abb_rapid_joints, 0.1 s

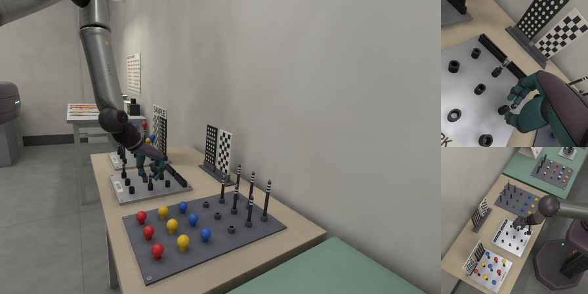R joints -43 66 -19 116 -7 -37 29, 452 185 881, 0 0 -100, 95 33 0, 19, tips 15 30 124, 24 64 125, 6 64 125, -10 40 66, -22 40 59. Torso joints 864. Base. Camera 369 -553 1208, 40 87 -27, 91 -40 8
MoveAbsJ [-42.8,65.6,-18.5,116.3,-7.2,-36.8,28.6], vmax, fine, tool0;
g_MoveTo 19.2;
Set_thumb [14.9,30.0,124.3];
Set_index [23.9,64.5,125.3];
Set_middle [6.4,63.9,125.3];
Set_ring [-10.0,40.4,65.5];
Set_little [-21.9,39.7,58.7];
Set_torso [863.7];
Set_base [0.0,0.0,0.0];

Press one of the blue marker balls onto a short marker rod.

MoveAbsJ [-42.8,65.2,-18.6,116.6,-7.4,-36.6,28.6], vmax, fine, tool0;
g_MoveTo 18.5;
Set_thumb [14.5,29.5,124.8];
Set_index [23.3,63.5,125.7];
Set_middle [6.4,64.2,125.7];
Set_ring [-10.0,40.5,64.9];
Set_little [-21.0,38.7,59.7];
Set_base [-0.1,-0.2,0.0];
